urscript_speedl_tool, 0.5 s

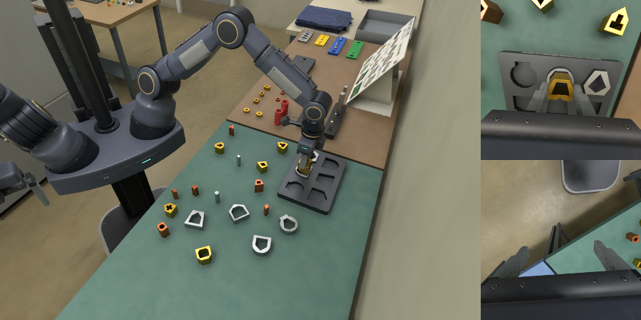R -510 567 380, 0 100 0, 83 0 55, 110. L 213 730 690, -1 100 0, 46 0 89, 41. Base. Camera 807, 0 72 69, 100 1 0

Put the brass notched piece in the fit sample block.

speedl(in_tool([0.000, 0.000, 0.000, 0.00, 0.00, 0.00]), a=5) # right
rq_move(0) # right
speedl(in_tool([0.001, -0.001, 0.021, 0.00, 0.00, 0.00]), a=5) # left
rq_move(182) # left
set_base([0.000, 0.000, 0.000])
